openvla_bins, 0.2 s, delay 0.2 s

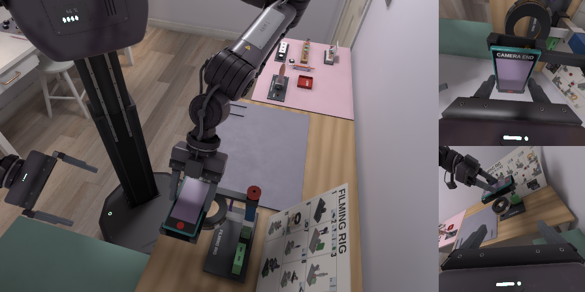R -304 107 615, 85 40 34, -31 91 -28, 110. L -64 118 621, -22 91 35, 95 28 -12, 70. Base. Camera 833, 3 -66 -75

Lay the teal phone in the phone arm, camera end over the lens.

128 128 128 128 128 128 255 127 130 129 127 133 123 133 128 128 128
